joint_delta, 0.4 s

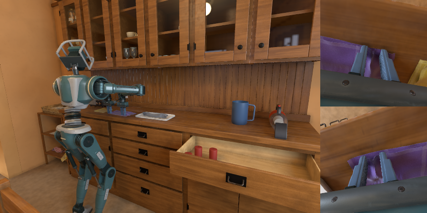R joints 82 36 -95 111 -101 83 -101, 402 -109 205, 1 0 -100, 4 100 0, 24. L joints 81 31 -95 107 80 -83 73, 411 88 203, 0 -1 -100, 5 100 -1, 24. Torso joints 443. Base. Camera -829 -1259 599, 84 50 -20, 51 -86 -3

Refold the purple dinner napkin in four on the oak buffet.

R500516499508499498488511 L500514501506500501492512 B500500500
